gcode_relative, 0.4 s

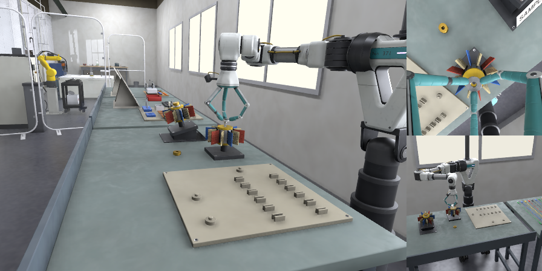R 432 -332 955, 0 0 -100, -99 -17 0, 28, tips 0 -19 166, 18 10 167, -18 10 167. Base. Camera 911 566 1179, -39 -89 -25, -92 39 4

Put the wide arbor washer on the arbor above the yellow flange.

G91 G1 X-0.2 Y-0.7 Z-10.4 A0.0 B0.0 C0.0 S12.7
